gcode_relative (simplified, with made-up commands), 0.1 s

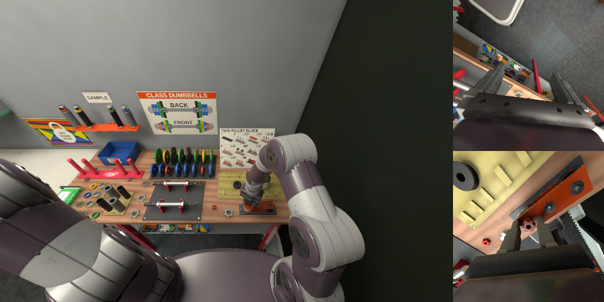R 378 -115 826, 0 1 -100, -48 -87 -1, 35. L 166 402 903, 0 -1 -100, -42 91 0, 94. Base. Camera 23 1 1540, 71 0 -70, 0 -100 0

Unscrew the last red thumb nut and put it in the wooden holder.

T1 G91 G1 X0.3 Y-0.1 Z-0.4 A0.0 B0.0 C-11.9 S35.3
